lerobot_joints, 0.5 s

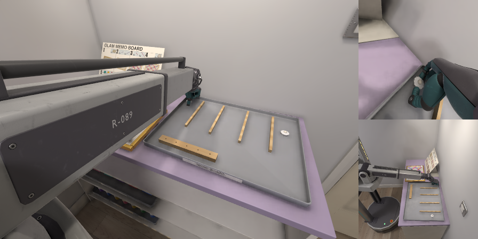R joints -11 76 243 8 -39 -12, 841 187 1, 1 0 -100, 95 33 1, 9, tips 18 27 103, 17 69 104, 7 33 79, -8 30 72, -17 30 63. Torso joints 674. Base. Camera 132 -172 458, 69 42 -58, 51 -86 -1
{"j1.pos": -11.1, "j2.pos": 76.2, "j3.pos": 243.3, "j4.pos": 7.7, "j5.pos": -39.3, "j6.pos": -12.3, "grip.pos": 10, "thumb_x.pos": 18.1, "thumb_y.pos": 27.1, "thumb_z.pos": 103.4, "index_x.pos": 17.5, "index_y.pos": 68.7, "index_z.pos": 104.4, "middle_x.pos": 6.8, "middle_y.pos": 33.4, "middle_z.pos": 79.3, "ring_x.pos": -8.4, "ring_y.pos": 29.6, "ring_z.pos": 72.4, "little_x.pos": -16.6, "little_y.pos": 30.2, "little_z.pos": 62.9, "t1.pos": 673.5, "forward.pos": 0.0, "left.pos": 0.0, "turn_left.pos": 0.0}

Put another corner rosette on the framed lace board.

{"j1.pos": -11.1, "j2.pos": 77.0, "j3.pos": 240.5, "j4.pos": 7.5, "j5.pos": -40.2, "j6.pos": -12.1, "grip.pos": 0, "thumb_x.pos": 18.2, "thumb_y.pos": 30.3, "thumb_z.pos": 102.3, "index_x.pos": 18.3, "index_y.pos": 64.8, "index_z.pos": 103.2, "middle_x.pos": 6.9, "middle_y.pos": 32.5, "middle_z.pos": 72.7, "ring_x.pos": -8.3, "ring_y.pos": 28.8, "ring_z.pos": 65.7, "little_x.pos": -16.5, "little_y.pos": 31.1, "little_z.pos": 59.9, "t1.pos": 673.5, "forward.pos": -0.1, "left.pos": 0.1, "turn_left.pos": 0.0}
